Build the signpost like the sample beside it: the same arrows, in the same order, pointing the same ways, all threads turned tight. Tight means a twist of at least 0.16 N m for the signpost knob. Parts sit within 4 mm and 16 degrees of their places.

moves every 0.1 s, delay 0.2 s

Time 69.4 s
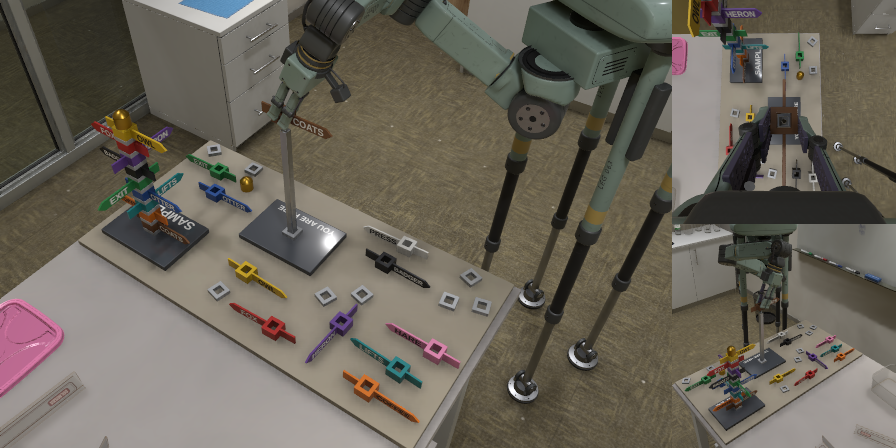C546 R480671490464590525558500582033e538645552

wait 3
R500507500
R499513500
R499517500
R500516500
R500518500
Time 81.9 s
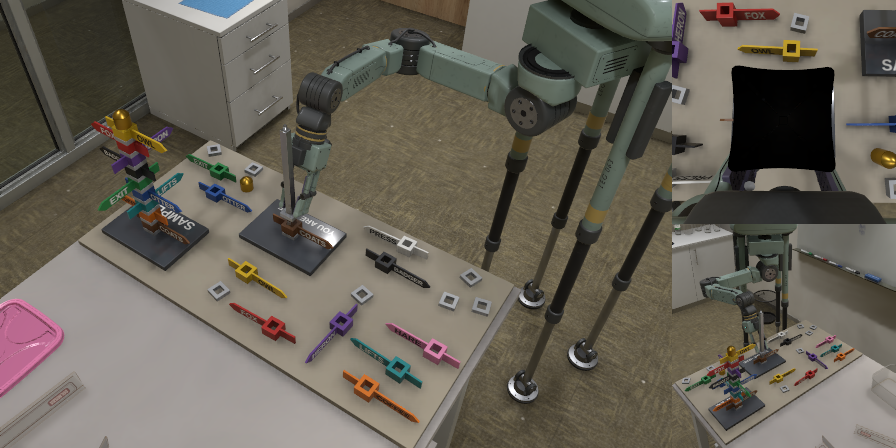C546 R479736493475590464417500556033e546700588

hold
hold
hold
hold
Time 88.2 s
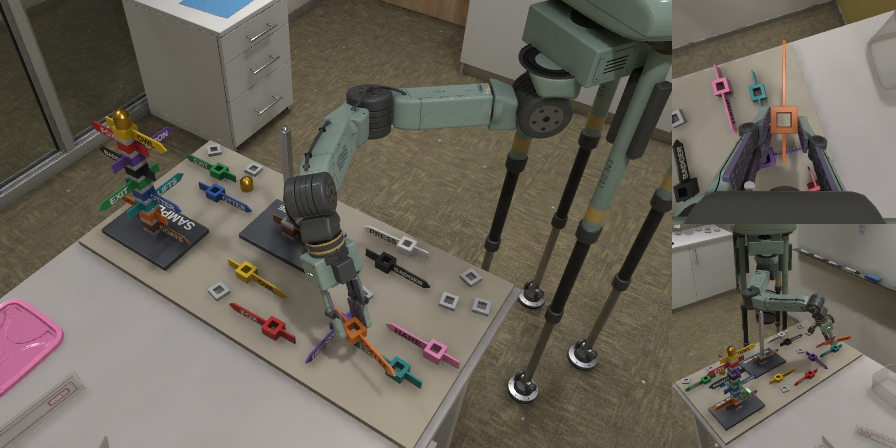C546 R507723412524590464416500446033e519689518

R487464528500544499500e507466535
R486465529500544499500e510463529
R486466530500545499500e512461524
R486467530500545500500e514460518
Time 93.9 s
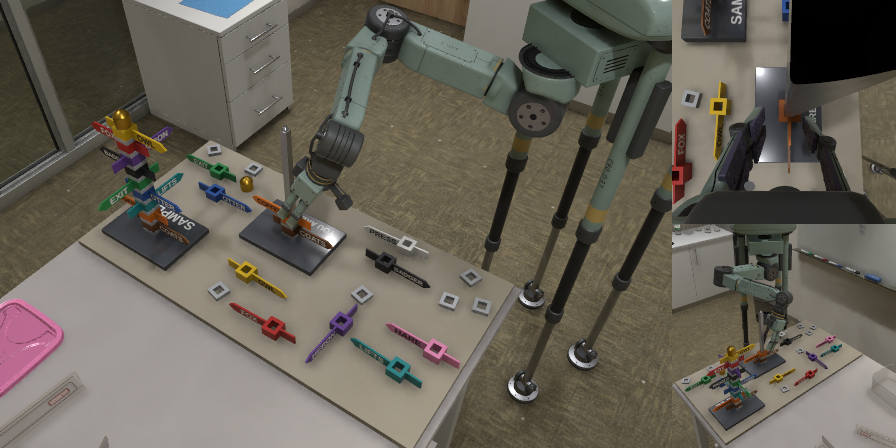C546 R482729483464590525557500582048e528670557

R468517447500508500500e486515435
R458521455499510500500e490519437
R448520468499510501500e496518443
R442517476500509501500
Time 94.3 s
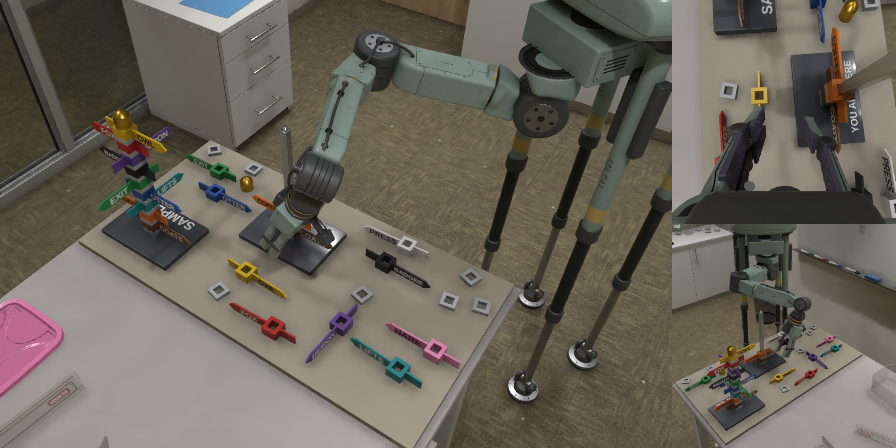C546 R472731462468590529565499576048e521672533

R443515483500507501500
R451514486500504502500
R466514492500502502500
R478513496
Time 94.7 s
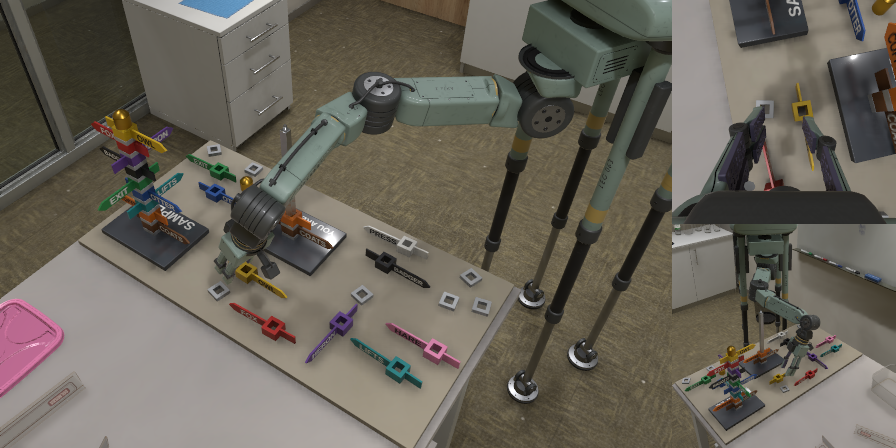C546 R451738452472590532574499567048e521680508

R488509499
hold
hold
hold
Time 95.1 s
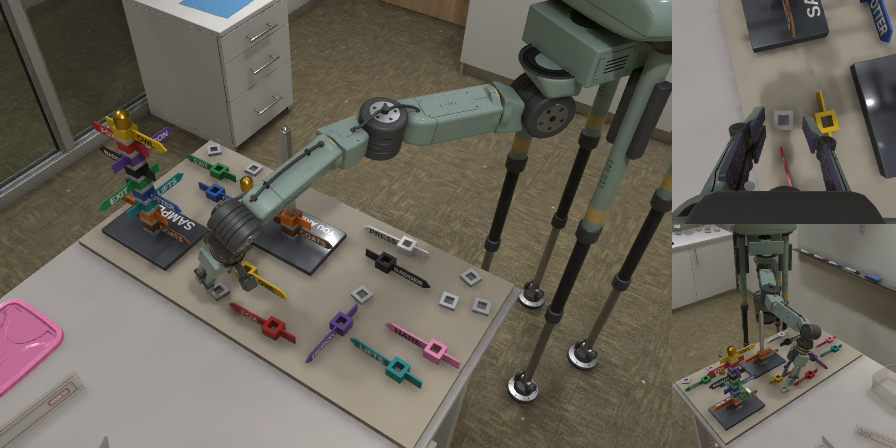C546 R443742450472590533575499566048e524686494

hold
hold
hold
R500511500
R501521499
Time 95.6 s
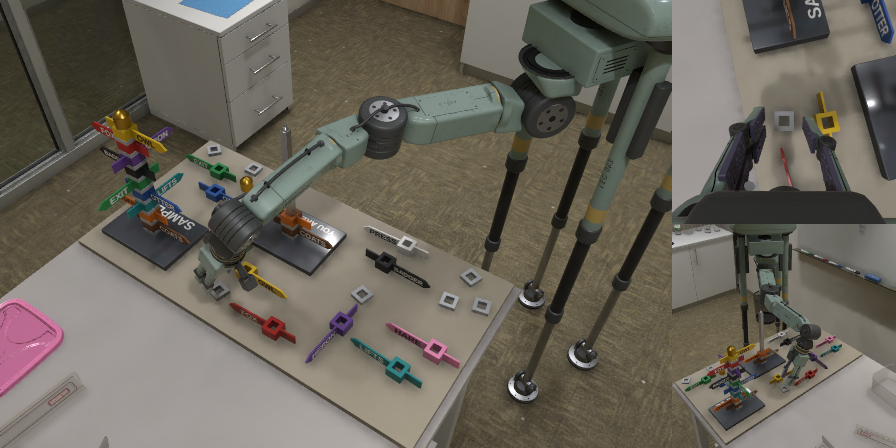C546 R443742450471590533575500567048e524686495

R501527499
R500523499
R500514500
R500508500500500500476
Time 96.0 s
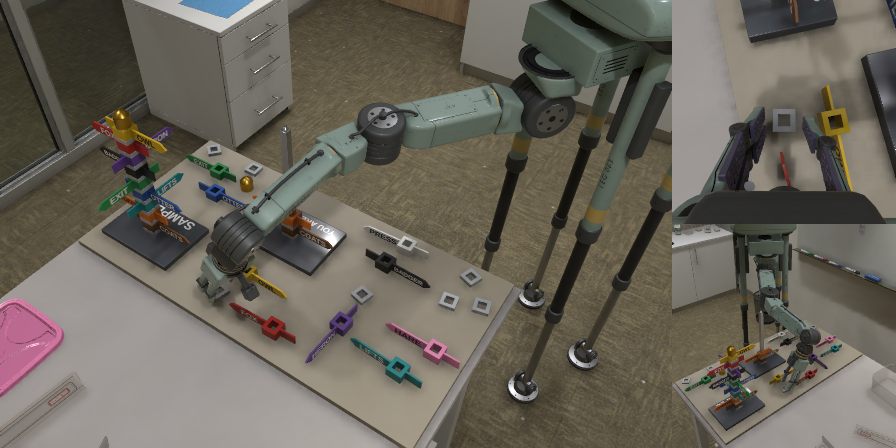C546 R443750450471590533575500567048e524689495

R500503500
R500502500
hold
hold
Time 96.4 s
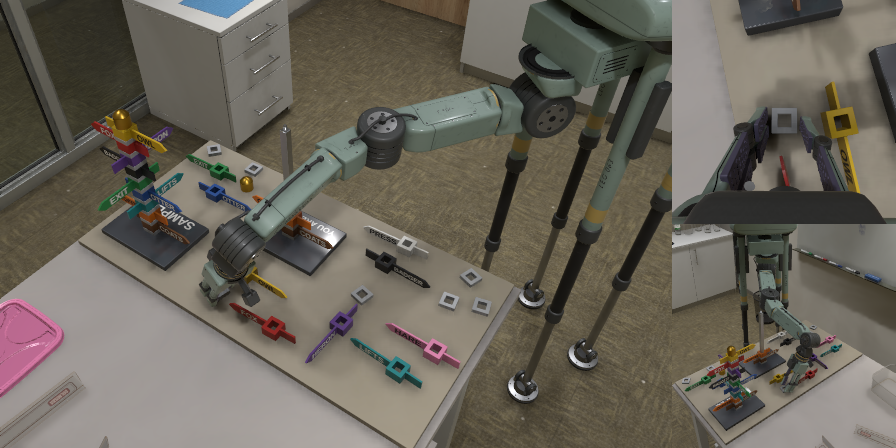C546 R443753450471590533575500567037e524692494

hold
hold
hold
R501489501500500500500e499490504
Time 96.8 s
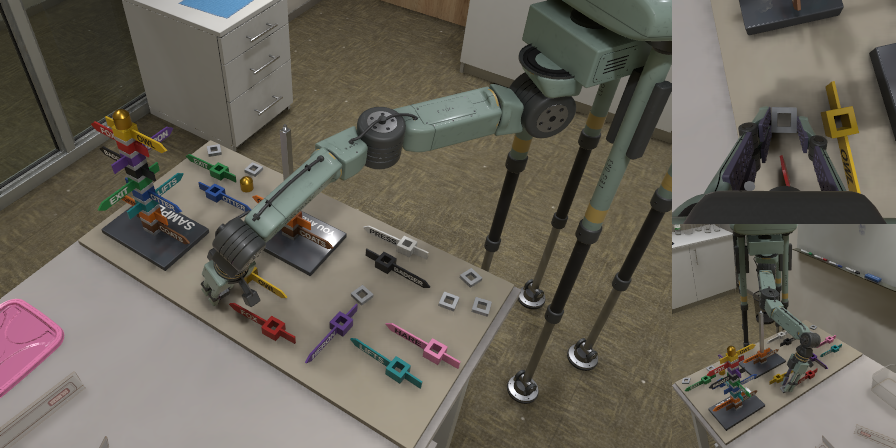C546 R443753450471590533575500567033e524692495

R502476503e497483509
R505459507500499500500e496474518
R509451510500497500500e494471526
R511444513500489500500e494465540
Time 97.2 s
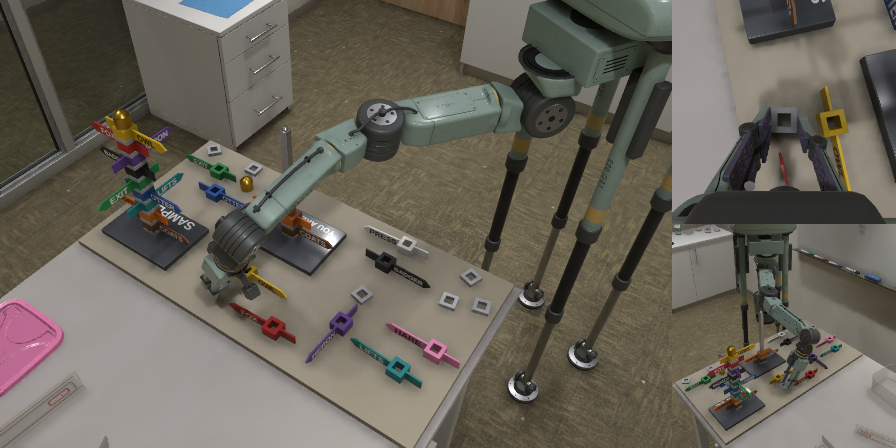C546 R443747451470590533574500567033e523688496

R513442515500480499500e496463549
R514445515500471499500e500465556
R513448515500464499500e503469558
R513451515500461499500e507474557
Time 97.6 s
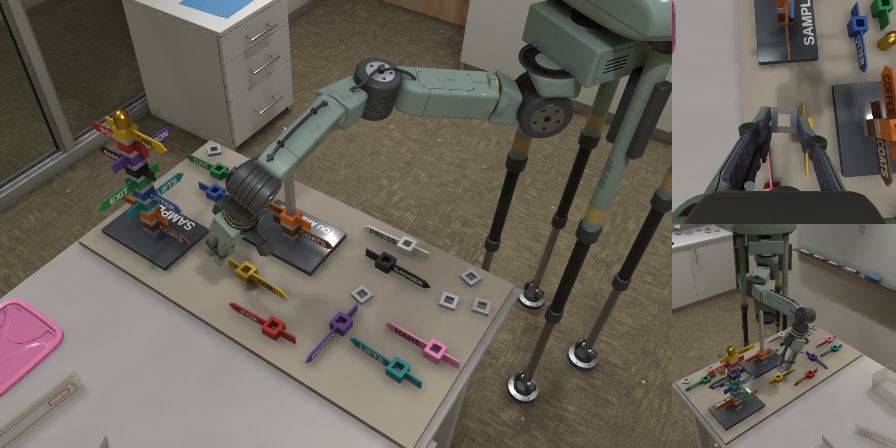C546 R448728455466590528564501577033e521675512

R514451515500459499500e510479555
R515452516500459500500e512484552
R516452517500459500500e513488548
R516454518500459500500e513493542
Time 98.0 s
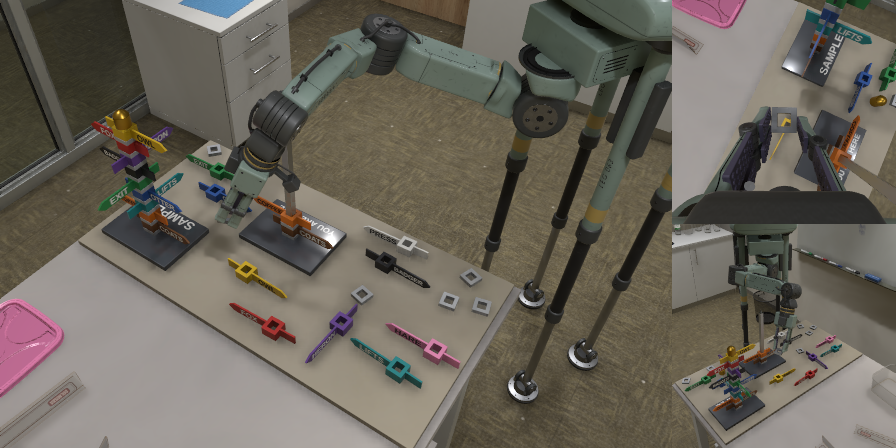C546 R454705462456590504509500600033e524664535

R517455518500459500500e512498536
R519456521500459500500e511501532
R522458525500460500500e510503529
R526462532500466500500e512504530
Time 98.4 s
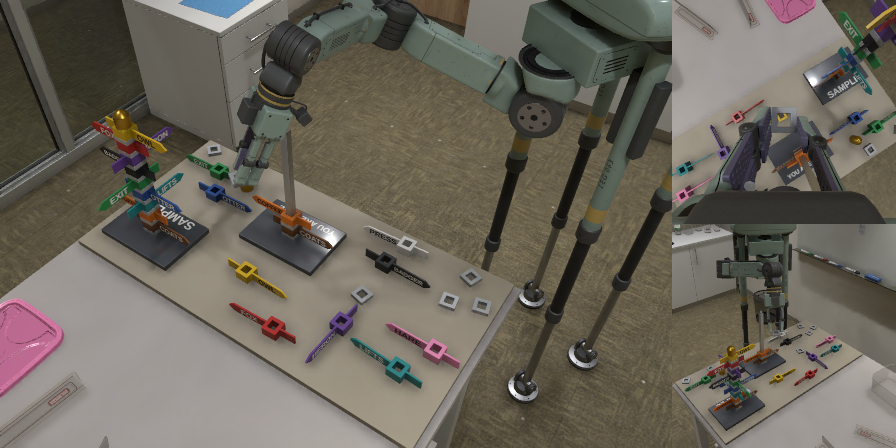C546 R460688468460590483460500592033e530660553

R529468537500473500500e514503530
R528479539500482499500e516504531
R525491537500491499500
R518501529
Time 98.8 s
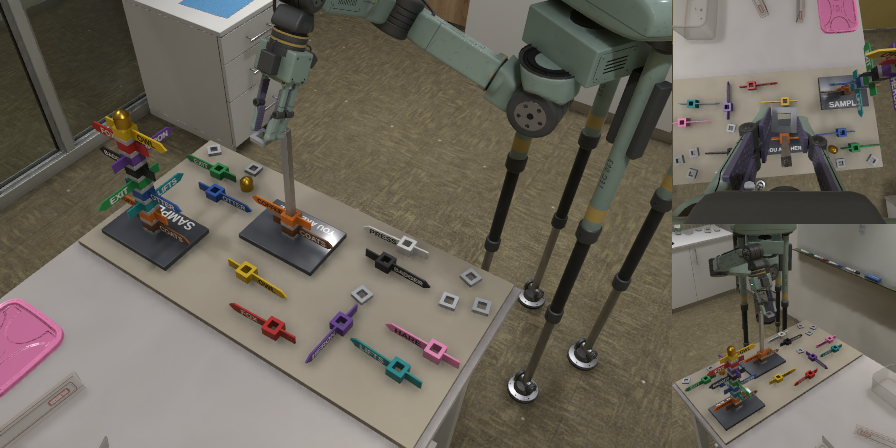C546 R472672482472590465421499561033e535662565

R512505520
R506503510
R502502504
hold
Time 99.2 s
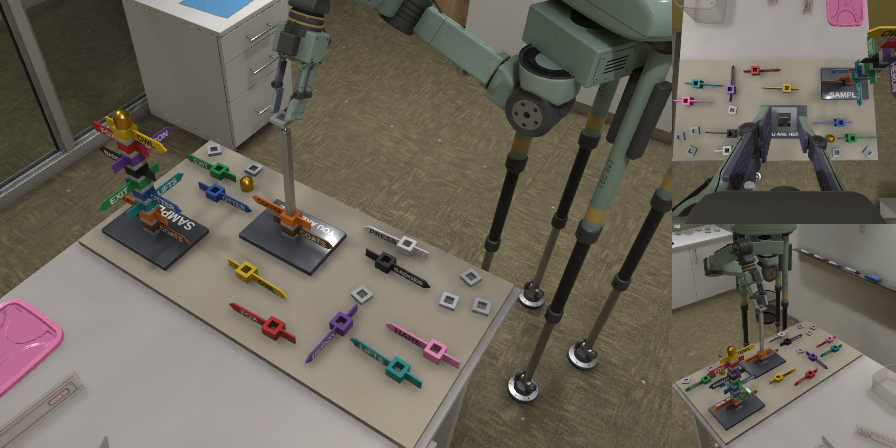C546 R479672493475590464418500557033e541664576

hold
hold
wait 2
R501506500500499500500
R501511500500498500500
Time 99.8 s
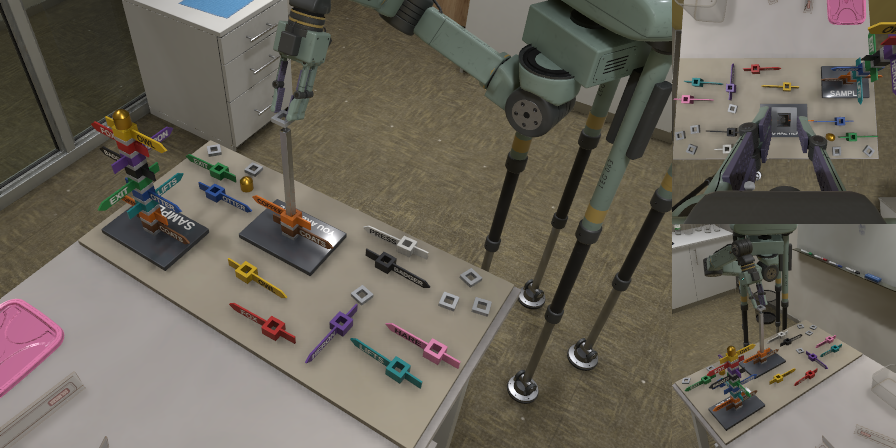C546 R479672493475590464418500557033e541665576

R500515500500498500500
R500515500e501506505
R500518500
R500522500
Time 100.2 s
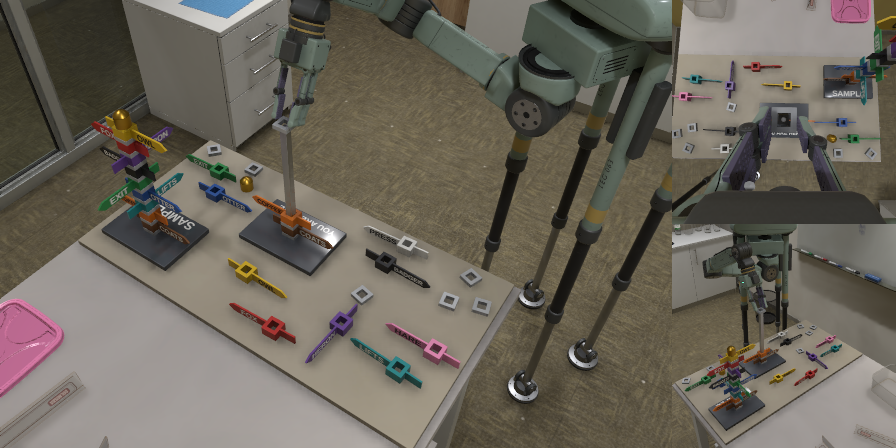C546 R479676493476590463417500556033e541668577

R500532500
R500541500e502522510
R500547500e504524511
R500550500e503527510
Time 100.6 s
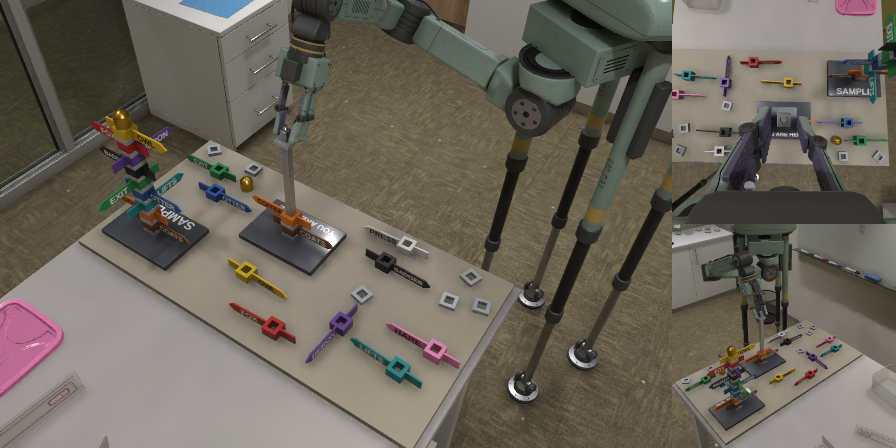C546 R479685493476590463417500556033e541673580

R500550500e503529509
R500552500e504529508
R500552500e504528507
R500551501
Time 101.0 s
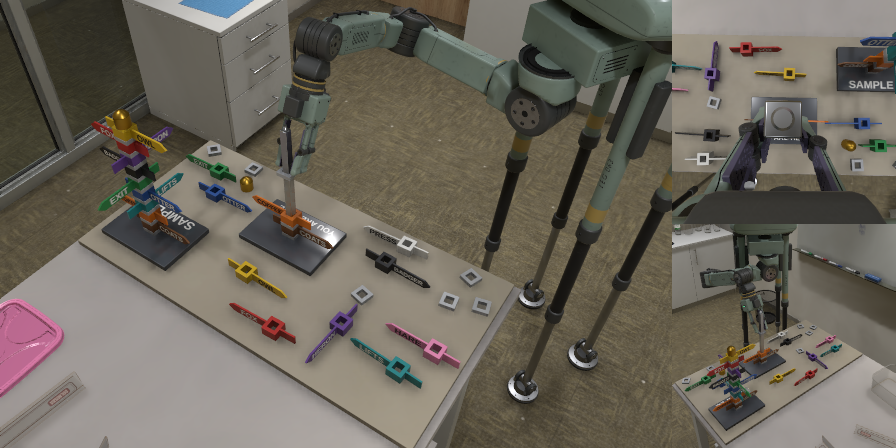C546 R479705493476590463417500556033e543684584

R500544500
R501537500
R501525500
R500514501500500500515e503504503
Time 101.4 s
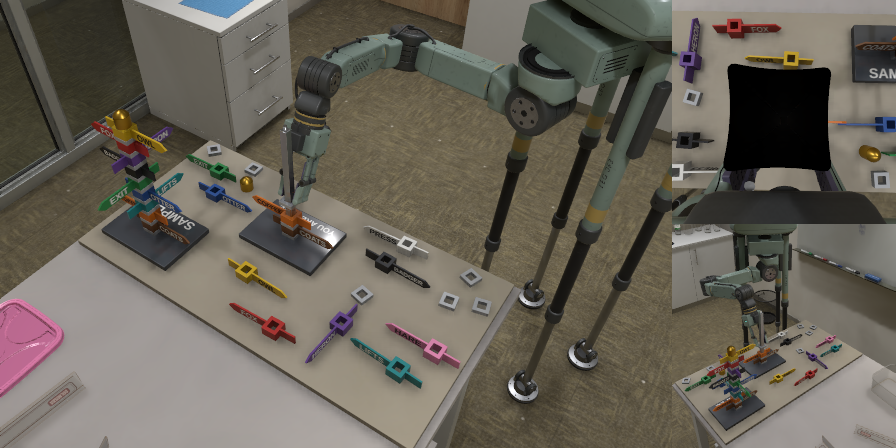C546 R479727493476590463417500555033e545696587

R500507501e501499501
Re500499499
R500501499
hold
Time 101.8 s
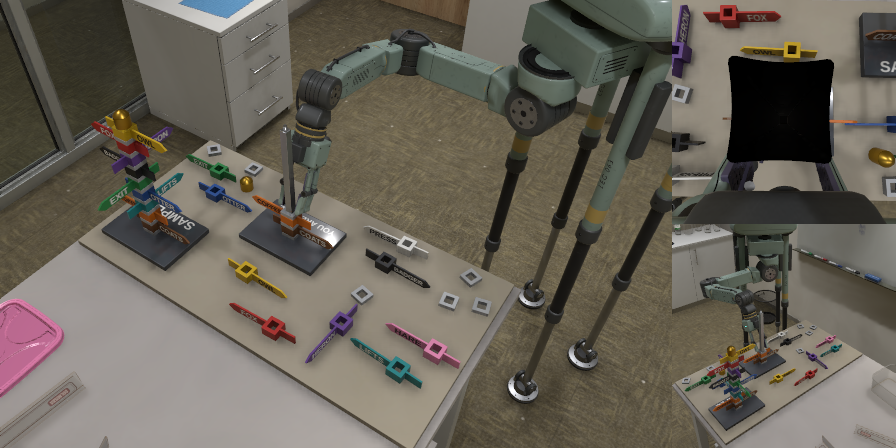C546 R480733493476590463417500556042e546699587

hold
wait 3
R502490504
R506479508
R518471514
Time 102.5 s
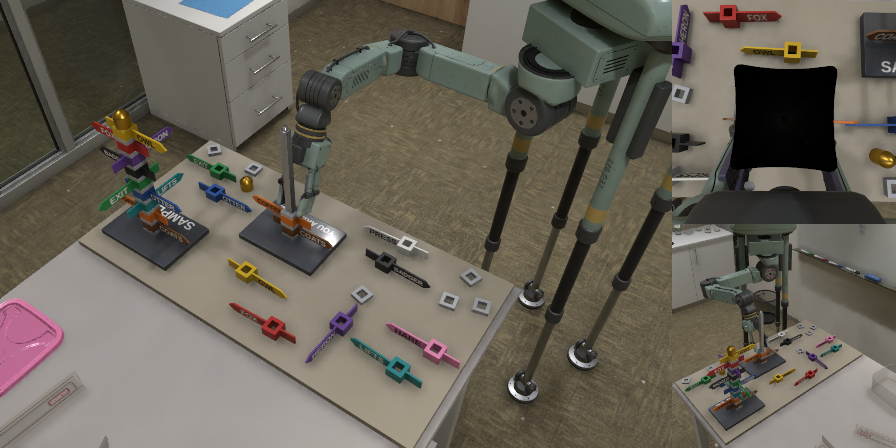C546 R479733493476590463417500555048e545699587

R531473516500499500500e519488519
R543486505500497500500e518493516
R550501487501493500500e511501510
R548509468501485499500e495504495
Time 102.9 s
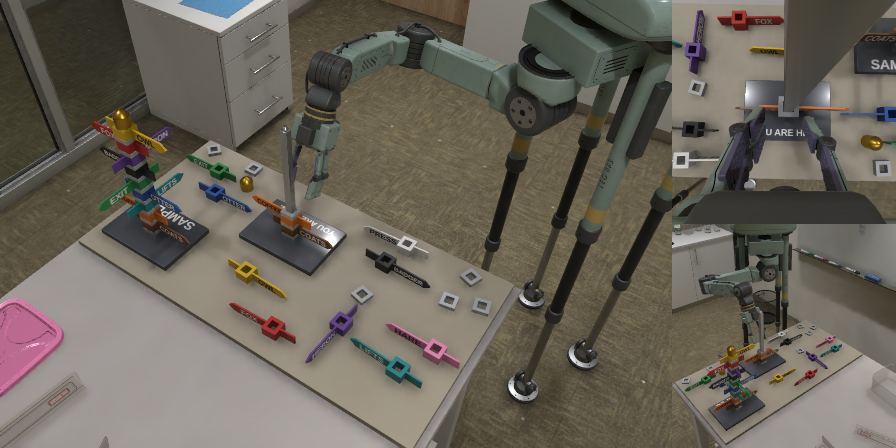C546 R484725497475590463417500555048e550695592

R542512456501477499500e481508483
R535509450501471499500e472505473
R532508448501467499500e468505466
R527505448500466499500e467503461
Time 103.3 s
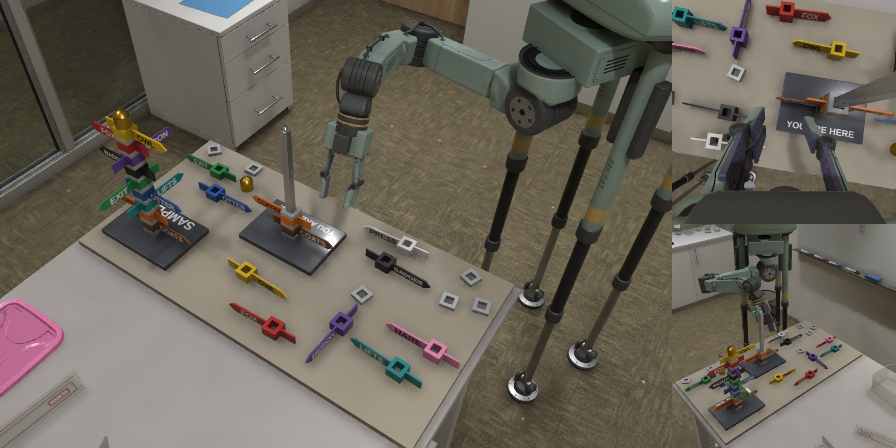C546 R505725488483590460408499539048e550696591

R526506446500465499500e466505454
R525506446500466500500e467504449
R523506447500467500500e470504446
R521506447499466500500e473503442
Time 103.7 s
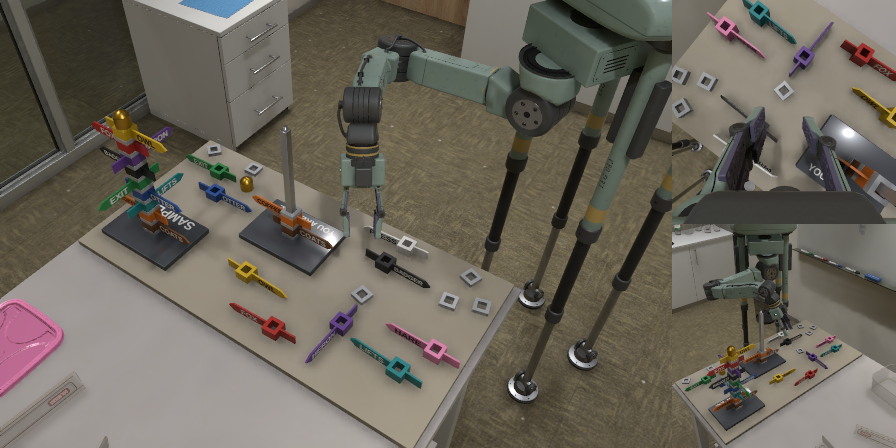C546 R515728468501591458400500498048e536698575

R520507446499467500500e477503438
R518508444499468500500e481502433
R516508443499472500500e486501432
R512510442499479499500e492501434
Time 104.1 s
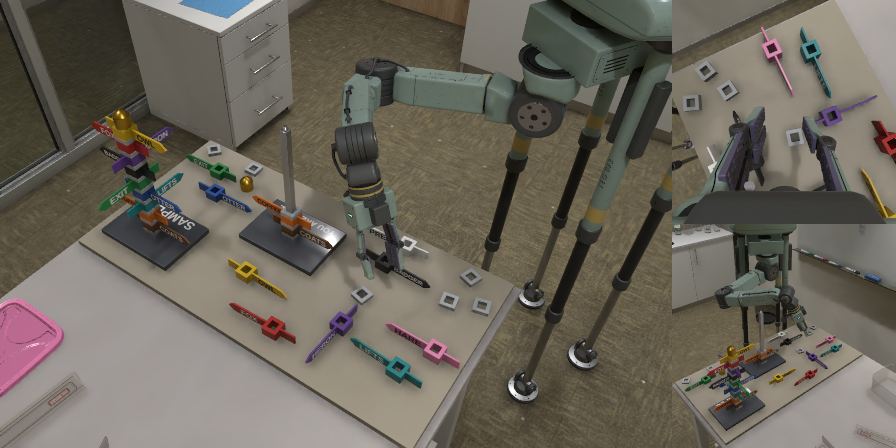C546 R524730446521591463413500451048e524699551

R508512442499486500500e497501438
R502514449499494500500e501502449
R498515458e503503461
R495515472e503505476
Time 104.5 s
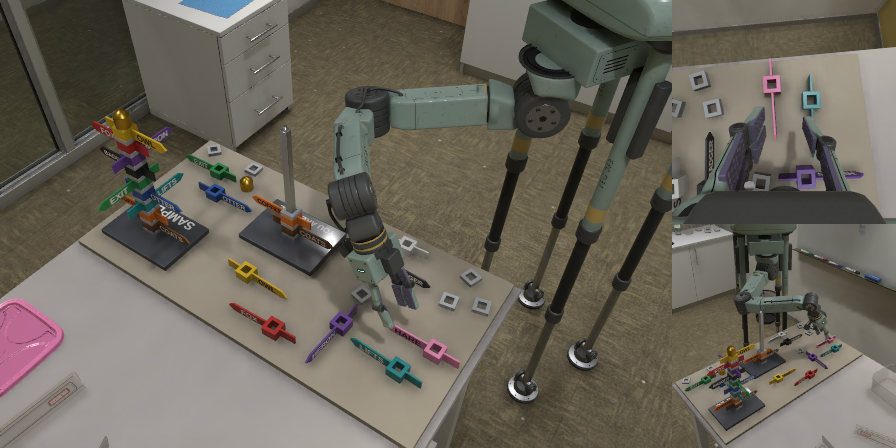C546 R530735420534590473437501422048e519699524

R496514484499501501500e502504488
R497509493e501504497
hold
hold
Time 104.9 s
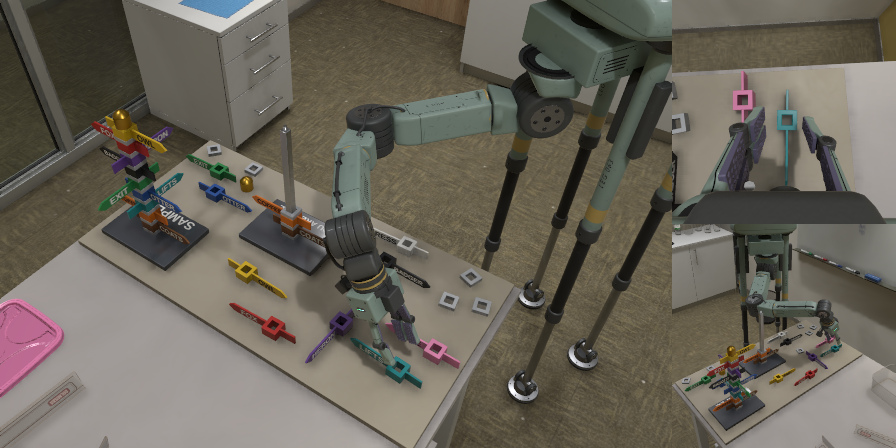C546 R529741407535590474439501421048e520701511

R499500501
hold
hold
hold
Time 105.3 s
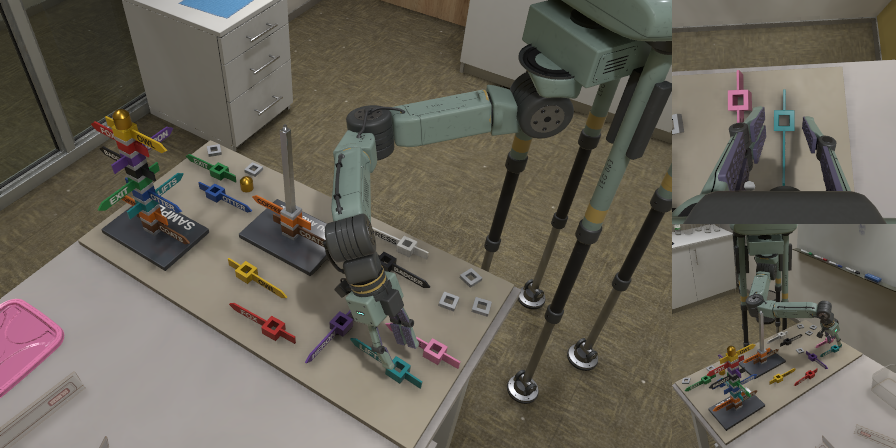C546 R529742406534590473438500421048e520701511

R500511500
R500521500
R500526500
R499522500
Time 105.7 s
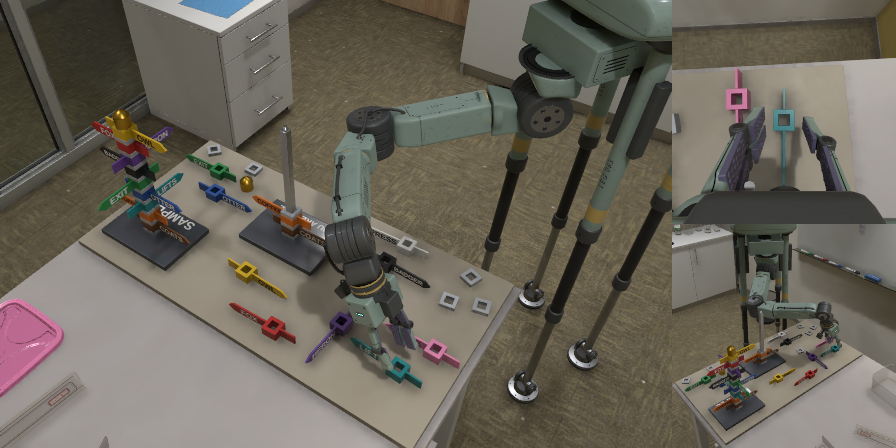C546 R529744406534590473438500421048e520702511

R500515500
R500508500500500500476
R500503500
Re500498501
